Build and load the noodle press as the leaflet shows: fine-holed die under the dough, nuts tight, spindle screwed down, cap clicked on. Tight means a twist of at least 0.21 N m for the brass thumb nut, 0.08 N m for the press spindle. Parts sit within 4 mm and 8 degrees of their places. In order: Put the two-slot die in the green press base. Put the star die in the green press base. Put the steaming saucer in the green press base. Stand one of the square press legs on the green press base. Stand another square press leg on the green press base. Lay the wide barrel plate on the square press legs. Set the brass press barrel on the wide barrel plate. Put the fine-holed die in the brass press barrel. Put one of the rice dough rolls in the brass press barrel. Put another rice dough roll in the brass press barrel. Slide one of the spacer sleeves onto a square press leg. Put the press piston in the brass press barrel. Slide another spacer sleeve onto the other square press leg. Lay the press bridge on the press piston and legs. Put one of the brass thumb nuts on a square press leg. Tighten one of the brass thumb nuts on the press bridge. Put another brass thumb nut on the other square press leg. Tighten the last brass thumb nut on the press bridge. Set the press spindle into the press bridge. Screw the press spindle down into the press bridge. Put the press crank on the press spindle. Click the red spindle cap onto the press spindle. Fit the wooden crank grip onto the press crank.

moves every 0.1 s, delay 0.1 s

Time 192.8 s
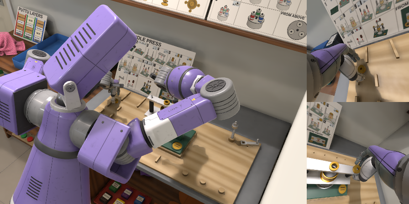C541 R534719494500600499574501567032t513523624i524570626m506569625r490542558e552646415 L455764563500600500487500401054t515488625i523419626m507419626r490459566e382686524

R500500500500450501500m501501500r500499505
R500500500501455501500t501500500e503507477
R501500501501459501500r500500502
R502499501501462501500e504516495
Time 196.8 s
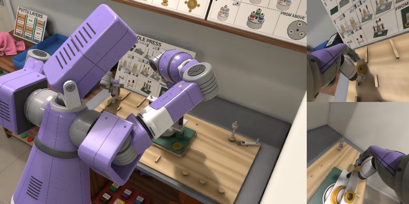C541 R534719494501600500582500443015t519532623i523558624m507566625r490543556e540648442 L455764563500600500487500401054t515488625i523419626m507419626r490459566e383686524

R499500498500514501500
hold
hold
hold
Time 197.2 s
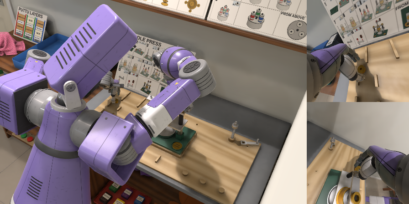C541 R535718494500600500570500429016t516531624i523557624m506567626r490543556e537647445 L455764563500600500487500401054t515488625i523419626m507419626r490459566e383686524

R499500499500500500500
hold
R499500499t500513496i500501500m499487494
hold
Rt500508498m500492497
R497500498t500501500i500499500m500499500
R497501498499497501500t500499500i499500500m500501500
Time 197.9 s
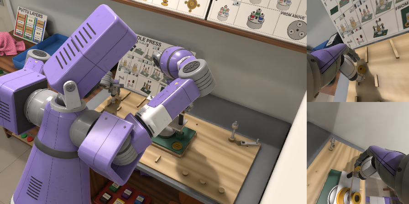C541 R535718494501600500570499429017t516530624i523558624m507567626r490543556e537647446 L455764563500600500487500401054t515488625i523419626m507419626r490459566e383686524

R497501498499488501500t500499500i500501500m499501500
R498501498500478501500t500498500i500502500m500502500
R498501499500467501500t499498500i500502500m500502500
R499501499500462501500t499496500i500508501m500503500r500499503
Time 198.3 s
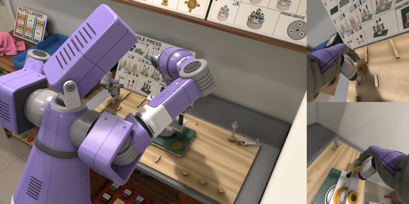C541 R534718494501600500580499440021t517528624i523560624m506569626r490543556e538646444 L455764563500600500487500401054t515488625i523419626m507419626r490459566e383686524

R499501499500460501500t498496499i500509500m500501499r500499505e511491478
R500500499500460501500t498496499i501509500m500500499r500499505
R500500500500465501500t498498500i501503500r500499505
R500500500500473500500t499500501r500499504
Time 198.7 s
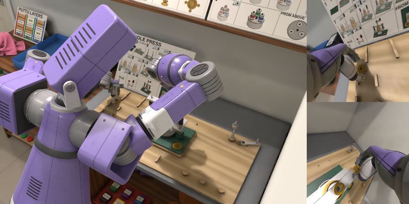C541 R534719494500600499600500491032t515523624i523570625m507571625r490542561e542643435 L455764563500600500487500401054t515488625i523419626m507419626r490459566e382686524

R499500500500486500500t500501501r500499504
hold
hold
hold
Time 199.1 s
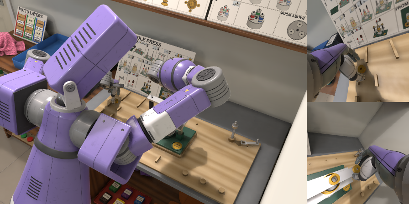C541 R534719494500600499599500516032t515523625i524570625m507570625r490541566e545643430 L455764563500600500487500401054t515488625i523419626m507419626r490459566e382686524

R501500499t500505500i500497500m500496500
Rt500506500i500496500m500495500
R501500499t500506500i500496500m500495500
R501500499500501500500t500500499i500496500m500495500
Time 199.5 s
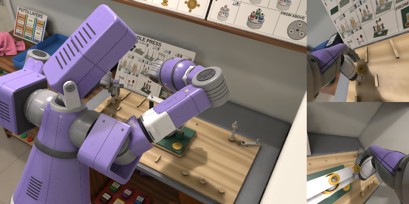C541 R534719494500600499599500516027t515525625i524568625m507567625r490541566e545643430 L455764563500600500487500401054t515488625i523419626m507419626r490459566e383686524

R501500499500508500500t500500499i500496500m499500500
R500501499500515500500t500505499i500501500m500499499e494499511
R500500500500520500500t501515497i499498499m500496498r500500499
R500500500500520500500t502522494i499494498m500492497r500500497
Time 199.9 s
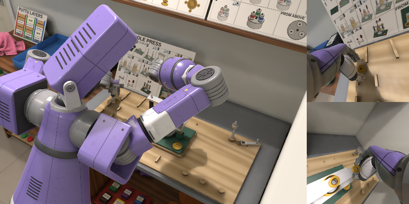C541 R534719493500600500600500505026t515525625i524565625m506566625r490541566e544643432 L455764563500600500487500401054t515488625i523419626m507419626r490459566e383686524

R500500500500521500500i499492498
R501500500500521500500t503521494i498491498m499491497r500500497
R501500500500521499500t505522493i498490497m499490496r500500497e492501513
R500500500500520499500t507523493m499489496
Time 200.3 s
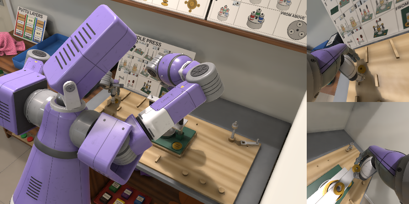C541 R534719493499600500597501475021t511528624i524565625m506565625r490541563e542644437 L455764563500600500487500401054t515488625i523419626m507419626r490459566e382686524

R500500500500521500500t510524493r500500497
R500500499500519500500
R501499500500512500500t511523493i498489497r500501497
hold
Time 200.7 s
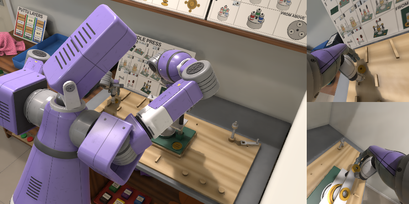C541 R534719493500600500586500449019t510530624i525565625m505562624r490541559e539645442 L455764563500600500487500401054t515488625i523419626m507419626r490459566e383686524

R501500500i497488496m500493497r500501498
hold
Rt509517495i497491497m500495498r500501499
Rt503506499i500497499m500498499r500500501
R501500501499499500500t500499500i501500500m500501500
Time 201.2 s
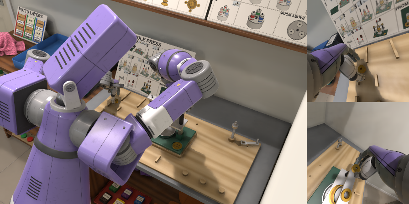C541 R534719493500600500584500446019t510529624i524565625m505562624r490542556e539646442 L455764563500600500487500401054t515488625i523419626m507419626r490459566e383686524

R501500501500492500500t500499500i501501500m500501500
R501500501500482500500t501499500i500502500m500502500
R501500501500466500500t501498500i500503500m500503500e508490482
R500500501500456500500t501496500i500504500m500504500
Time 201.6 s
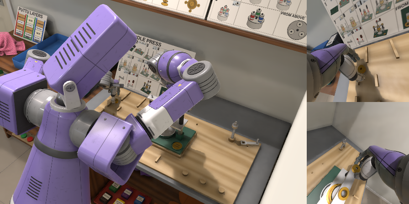C541 R534719493500600500592500462024t510527624i525567625m505564625r490542558e540645441 L455764563500600500487500401054t515488625i523419626m507419626r490459566e383686524

R499500500500458500500i500502500m500504500
R500500499500468501500m500502500
R500500500500482501500t501499500r500499502
Rt503500500i499500500m500501500r500499505
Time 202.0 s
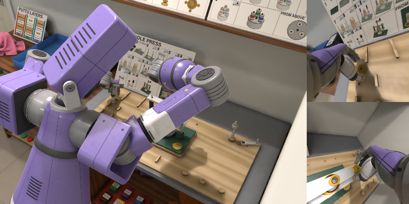C541 R534719493500600499599500515031t510523624i525570625m505568625r490542558e545643431 L455764563500600500487500401054t515488625i523419626m507419626r490459566e383686524

Rt504500500m501501500r500499505
Rt503501500i499500500r500499505
Rt502503500i499498500m501499501r500499504
R501500499t501505500i499496500m500496501
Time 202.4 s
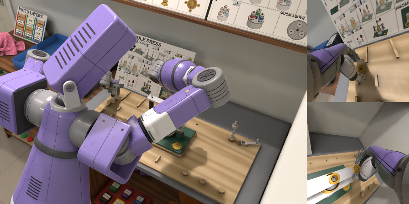C541 R534719494500600499598501517031t514524624i524570625m506569625r490540564e546643429 L455764563500600500487500401054t515488625i523419626m507419626r490459566e383686524

Ri500496500
R501500499t500499500i500496500m500495500
R501500499500501500500t500499500i500496500
R500500499500507500500i500495500m500499499
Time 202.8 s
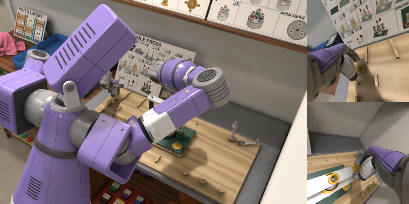C541 R534719493499600499599501517026t515524625i524565625m506565626r490540566e546643429 L455764563500600500487500401054t515488625i523419626m507419626r490459566e383686524

R500500499500514500500t501506499i500499500m500498499e492498513
R499500500500518499500t501515497i499496499m500494498r500501498
R499500500500519499500t502522494i498492497m499490496r500500497
R500500500500519500500t502517495i498493497m499493497r500500497
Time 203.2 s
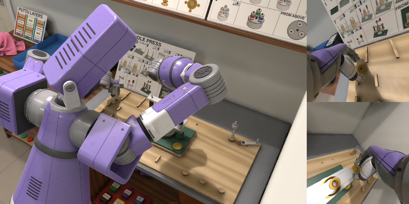C541 R534719493500600499600500497023t514526624i524565626m506564625r490540565e544643433 L455764563500600500487500401054t515488625i523419626m507419626r490459566e383686524

R500500500500519500500t503516496i499491497m500491497r500500497
R500500500500519500500t505517495m500491497r500500497
R500499500500517500500t507520495i498491498m500490497r500500497
R500499499500511500500t508522493i498490497m499488495r500501497
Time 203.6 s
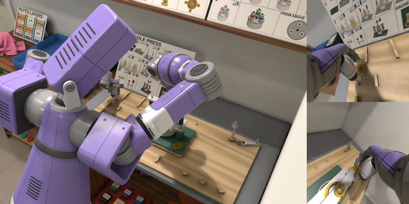C541 R534719493500600500596500471021t511527624i525563625m506564625r490540561e541644438 L455764563500600500487500401054t515488625i523419626m507419626r490459566e383686524

R500500499500505500500t509523493m499487495r500501497
Rt510523493
Ri497490497r500501498
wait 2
Rt512524493r500501499
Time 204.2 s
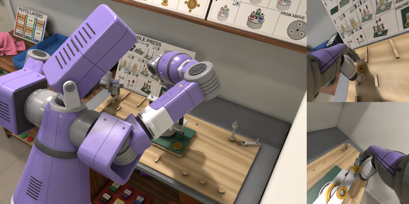C541 R534719493500600500594500465021t511527624i524562625m506564625r490542556e541645439 L455764563500600500487500401054t515488625i523419626m507419626r490459566e383686524

R501500499
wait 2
R501500500500506500500t512525492
R501500500500511500500i497489496
R500500500500513500500t512526491e495499507
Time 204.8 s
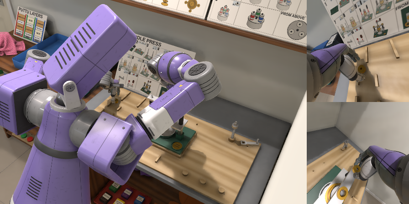C541 R534719493500600500592500461021t512527624i524562625m506563625r490543556e541645440 L455764563500600500487500401054t515488625i523419626m507419626r490459566e383686524

R500500500500512500500
R500500500500508500500i498489496
hold
R501500500i498486495m500491496
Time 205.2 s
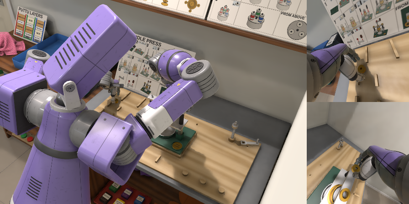C541 R534719493500600500586500449020t515527624i524564625m506561625r490543556e539645442 L455764563500600500487500401054t515488625i523419626m507419626r490459566e383686524

R501500500500501500500
Rt507519494i498489496m500494497
Rt502507499i499497499m500498499
Rt500499500i500501500m500501500
Ri500502500m500501500
Rt501499500i500502500m500502500
Rt501499500i500503500m500502500
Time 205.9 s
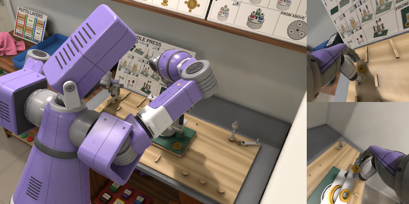C541 R534719493500600500586500448024t514524624i524566625m506562625r490543556e539645442 L455764563500600500487500401054t515488625i523419626m507419626r490459566e383686524

Rt501496499i500505500m500507500r500499502
Rm500507500r500499505
Rt501497500m500506500r500499505
Rt501501500r500499506
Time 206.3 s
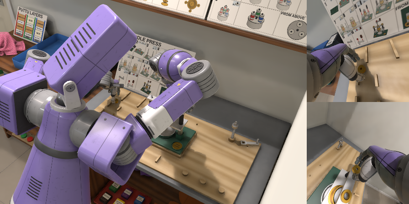C541 R534719493500600500586500448034t514521624i524571625m506569625r490542559e539645442 L455764563500600500487500401054t515488625i523419626m507419626r490459566e383686524

Rr500499505
Rt500502500r500499504
hold
hold
Rt500494500i500506500m500507500r500500501 L500502500t500495500i500505500m500505500
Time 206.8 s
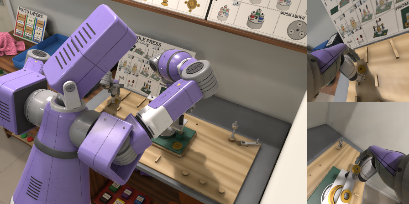C541 R534719493500600500586500448033t515522624i524571625m506571625r490540565e539645442 L455764563500600500487500401054t515488625i523419626m507419626r490459566e383686524

Rt500491500i500509500m500510500 L500505500
Rm500508500 L500509499i500506500m500505500
R500498500 L500511499t500496500i500507500m500505500
R500491500 L500510500t500495500i500507500m500506500
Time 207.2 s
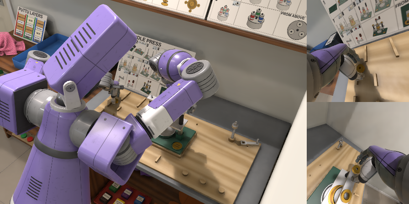C541 R534719493500600500586500448050t515514624i524579625m506580625r490540566e539645442 L455766563500600500487500401044t515483625i523425626m507424626r490459566e383687524

R502484500500499500500 L499507501i500507500m500506500
R512482501500495500500 Lt500495500i500508500m500506500
R525485502500490500500 L500501500t500495500i500508500m500506500
R543493503500479500500 Lt500494500i500508500m500506500
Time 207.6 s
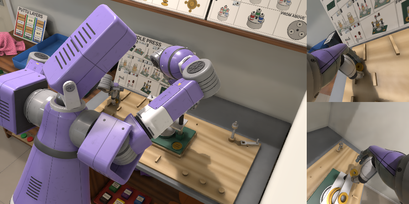C541 R537713493500600500588500453051t515514624i524580625m506580625r490540566e540643440 L454769563500600500487500401030t515478625i523435626m507432626r490459566e384689524

R556501503500469500500e521502464 Lt500497500i500504499m500506500
R559507503500462500500 Lt500499500i500502499m500506500
R558510504501458500500e526520455 Lt501494499i500506498m500502499
R553514503501458500500 Lt501489497i499508498m499502498r500500499
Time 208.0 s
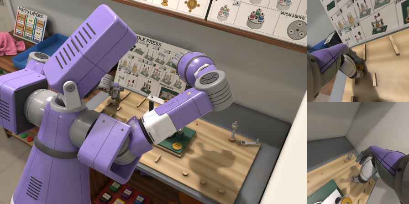C541 R559713495499600499600501496051t515514624i524580625m506580625r490540566e547644426 L455769563500600500487500401025t514478625i524438626m507437626r490459566e384689524

R552518503501458499500 L500499500t502485496i499508498m499503497r500500497
R550523503501458499500 L500492500500499501500
R549528503501458500500 L501482499500498501500i498508498m500505499r500500497
R544535503501462500500e506524488 L504469496500494500500t501488498m500505499r500500497
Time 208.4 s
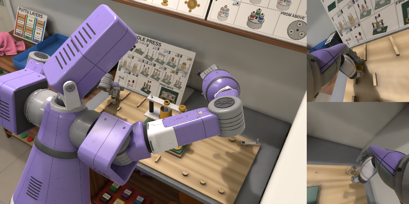C541 R581721496499600498585501553051t515514624i524580625m506580625r490540566e555654411 L455767563500600500488500401023t515475624i525438626m506436625r490459563e384688524

R538540502502467500500e503524500 L508458492499489500500t502487497i498510497m500506498e505481504
R525537501502477500500 L515451486499484500500r500500497e516480506
R515531501502486499500 L522447480500479500500t502486497e528480507
R505519501501493499500 L526452473500475501500r500499497e540485506
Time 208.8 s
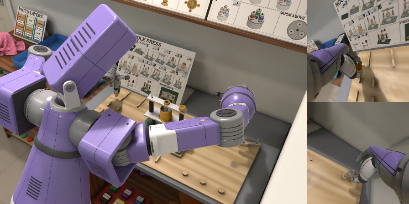C541 R594736496499600499556501583051t515514624i524580625m506580625r490540566e557664409 L459749558500600500506500400023t514476624i524439626m506437625r490459559e386681525

R501506501 L530453470500473501500e549486503
L533458467499471501500e557481499
L536461464499469500500r500499499e564469494
L538464462500469501500e566459487
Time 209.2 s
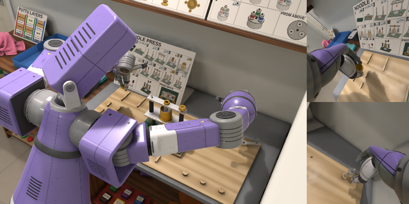C541 R594739497500600499553500585051t515514624i524580625m506580625r490540566e557667410 L471731546500600499544499410023t514476625i524439626m506437625r490458557e404675527

L538467461500470501500e566457479
L540469459500471501500e563459471
L541472459500473500500e561463464
L540478459500477500500e556474461
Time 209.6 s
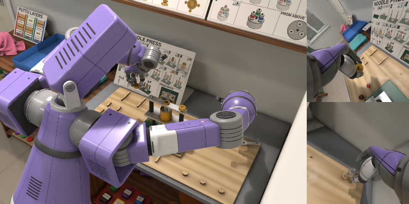C541 R595739497500600499553500585051t515514624i524580625m506580625r490540566e557667410 L487717529500600500577500436023t514476625i524439626m506437625r490458556e430658519

L537484462500482500500e546495466
L530494470500488500500e534507474
L520504479499493500500e523510482
R500500500 L509506491500497500500
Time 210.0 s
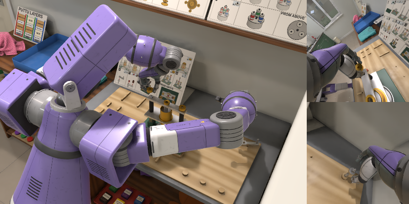C541 R595740496500600499553500585051t515514624i524580625m506580625r490540566e557667410 L500713515499600500589500455023t514476625i524439626m506437625r490458556e450654504

L503502497
hold
hold
hold
L499500501
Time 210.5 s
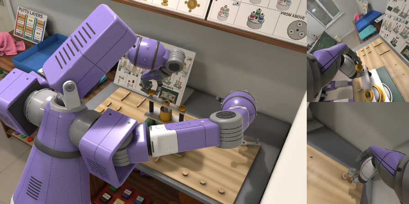C541 R595739497500600500553500585051t515514624i524580625m506580625r490540566e557666410 L502714513500600500590500457023t514476625i524439626m506437625r490458556e452655502

L498501501500500499500
L499503501
L500504501
L500504500
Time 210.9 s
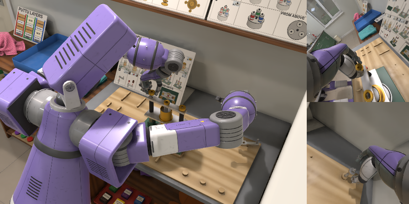C541 R595739497500600500553500585051t515514624i524580625m506580625r490540566e557666410 L502715514500600500590500457023t514476625i524439626m506437625r490458556e452655503

L500504500
L499505500
L499505500
L500504500
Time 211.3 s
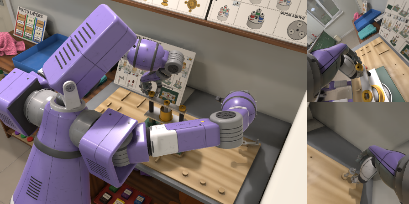C541 R595739496500600500553500585051t515514624i524580625m506580625r490540566e557666410 L501716514500600500590500457023t514476625i524439626m506437625r490458556e452656503

hold
hold
L500500500
hold
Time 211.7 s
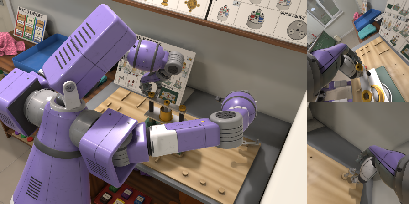C541 R595739496500600500553500585051t515514624i524580625m506580625r490540566e557666410 L501717514500600500590500457023t514476625i524439626m506437625r490458556e452657503

hold
L501500499500509500500e495507506
L501500499500520500500t503482495i498511496m500507497r500499499
L501500499499535500500e484501515
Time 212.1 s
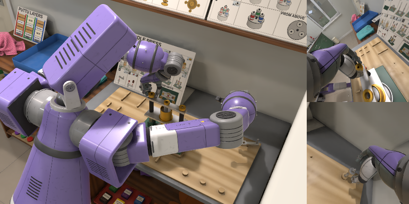C541 R595740496500600499553500585051t515514624i524580625m506580625r490540566e557667410 L502717514500600500586500449022t515475625i524439626m506437625r490458556e451658504

L502499498500547499500t502482495e477483515
L501500498500553499500e472474515
L500500498500556500500
L500500499500556500500
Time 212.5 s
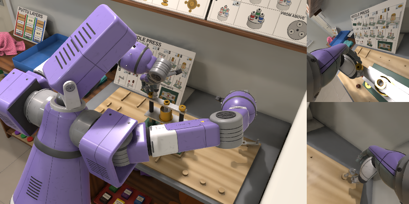C541 R595739497500600500553500585051t515514624i524580625m506580625r490540566e557667410 L502718513501600500535500406022t516474624i525439626m506437625r490457555e443653510

L500500499500555500500
L500499499500555500500
L499500499499555500500e453500518
L499500500499555500500
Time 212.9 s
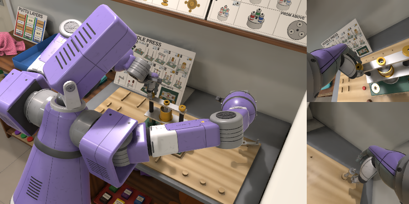C541 R595739497500600500553500585051t515514624i524580625m506580625r490540566e557667410 L502718513500600500457500410022t516474624i525439626m506437625r490457555e426650518

L499500500500554499500
L499500500499550499500t500483496i497512496m500508497e465509509
L499500501499546500500
L499500501499543500500
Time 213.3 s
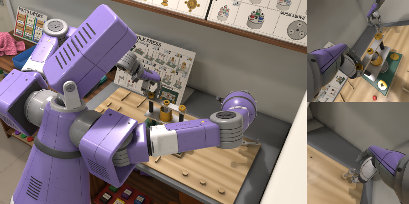C541 R595739497500600500553500585051t515514624i524580625m506580625r490540566e557667410 L502718513500600500407500463022t516474624i524439626m507437625r490457555e409653524

L499500502499541499500
L500500502499539499500e497528505
L500500502500541500500e506544505
L499500502500545501500e517550501
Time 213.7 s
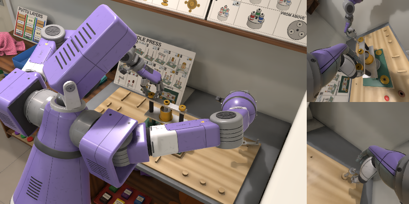C541 R595739496500600500553500585051t515514624i524580625m506580625r490540566e557667410 L502718513501600501402500522022t516474625i524439626m507437625r490457555e405659526

L499500501499545500500
L499500501498538500500
L499500501499526500500t499483495
L500500500500513501500
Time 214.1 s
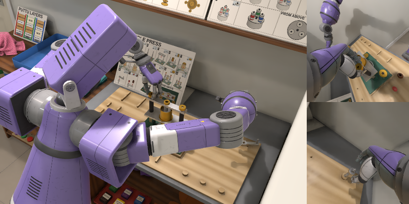C541 R595739497500600500553500585051t515514624i524580625m506580625r490540566e557666410 L502718513501600500430501572022t516474625i524439626m507436625r490457555e413674525

L500500500500504501500
hold
hold
Lt500490498i499506498m500505498
L500499501500499500500t500499500i500501500m500501500
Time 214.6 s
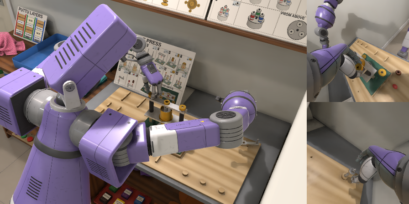C541 R595739497500600500553500585051t515514624i524580625m506580625r490540566e557666410 L502718513500600500435500576022t515475624i524439626m507437625r490457555e416675524

L500499501500492500500t500501500i500499500m500499500
L500499501500481500500t500501500i500499500m500498500
L500499500500468500500t500502500i499498500m500498500e476489505
L500499500500458500500t500502500i499498500m500498500e472477505
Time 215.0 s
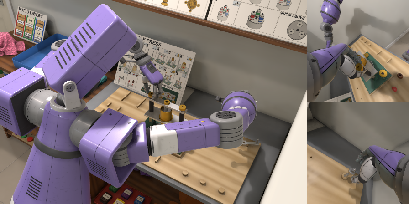C541 R595739496500600500553500585051t515514624i524580625m506580625r490540566e557666410 L502717513500600500422500563026t515477625i525437626m507434626r490457555e413674525

L499499500500455500500t500503500i499492499m500496500r500502503
L500500500500456500500t501500500i500492499r500501505
L500499499499457499500t500498500i500494499r500501506e495474498
L500500499499456500500t500498500i500499500r500501506
